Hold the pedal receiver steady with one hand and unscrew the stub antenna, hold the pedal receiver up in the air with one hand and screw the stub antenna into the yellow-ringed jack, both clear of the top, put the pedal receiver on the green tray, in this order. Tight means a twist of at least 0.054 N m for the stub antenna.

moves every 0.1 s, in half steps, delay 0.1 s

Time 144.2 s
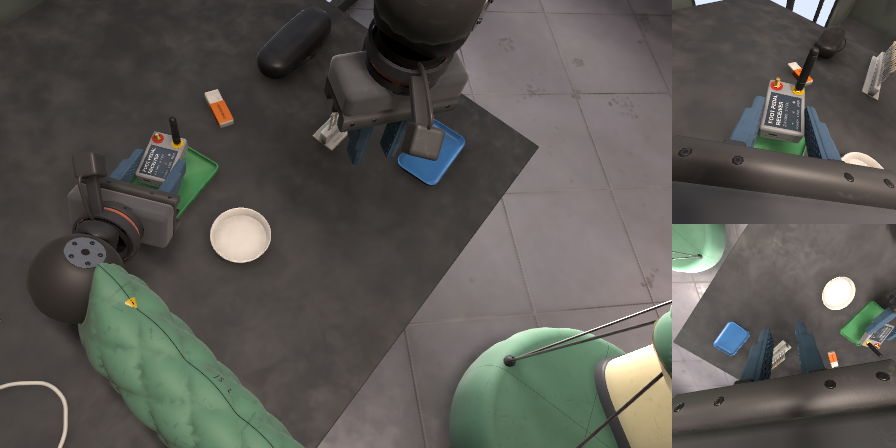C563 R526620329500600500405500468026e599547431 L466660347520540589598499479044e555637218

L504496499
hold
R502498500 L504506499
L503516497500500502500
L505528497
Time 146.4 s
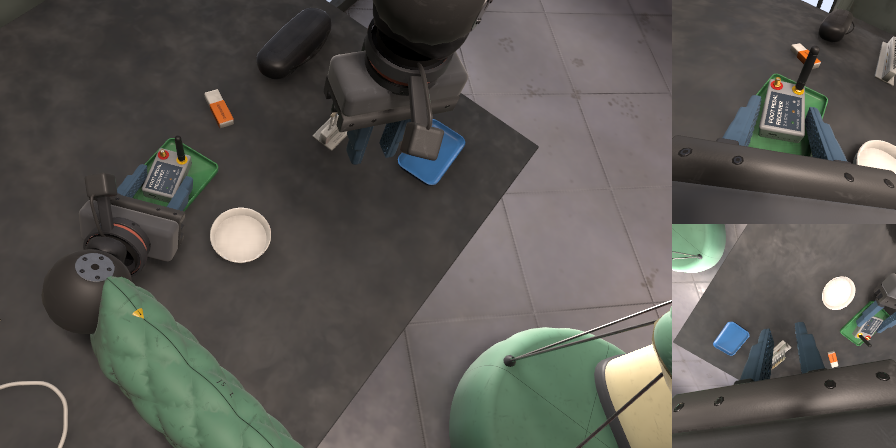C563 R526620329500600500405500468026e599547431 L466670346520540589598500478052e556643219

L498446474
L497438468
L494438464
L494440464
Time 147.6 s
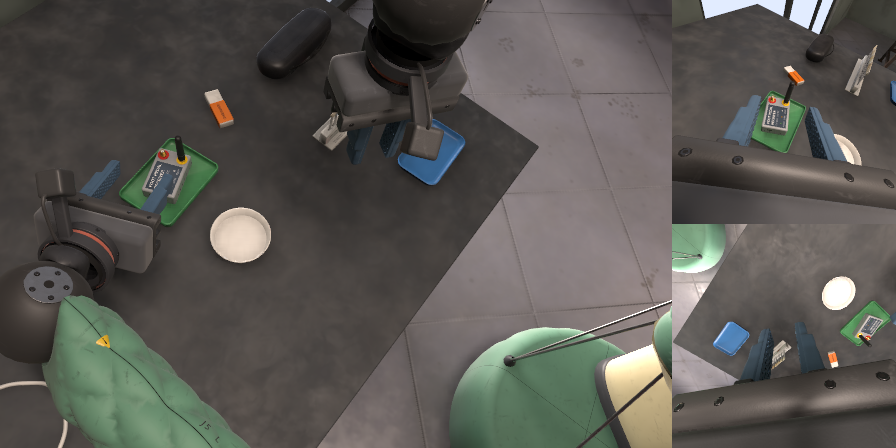C563 R526620329500600500405500468026e599547431 L464648334520541589598500478052e555632210

hold
hold
hold
hold
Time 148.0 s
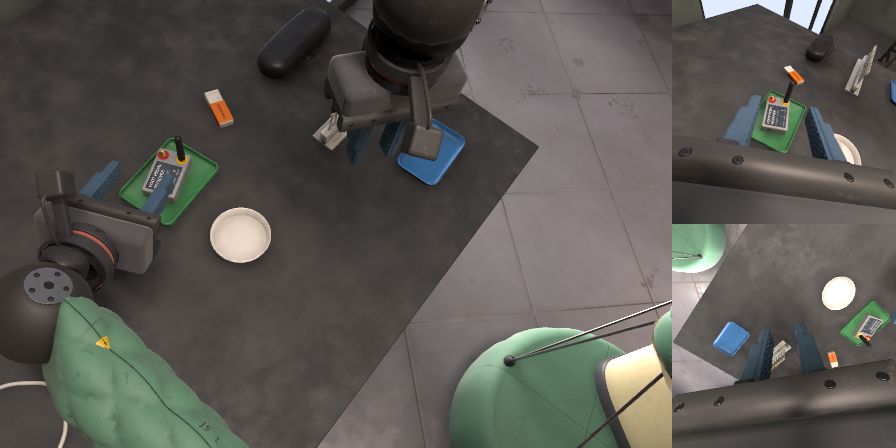C563 R526620329500600500405500468026e599547431 L464648334520540589598500478052e555632209

hold
hold
hold
hold
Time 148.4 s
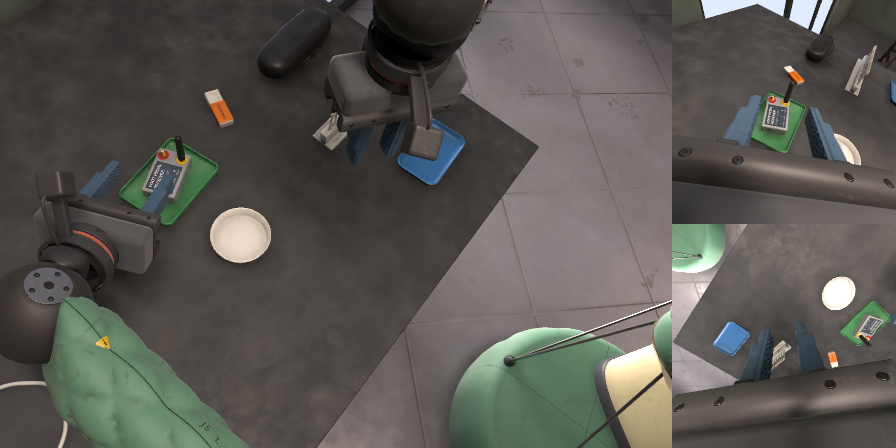C563 R526620329500600500405500468026e599547431 L464648334520540589598500478052e555632209

done
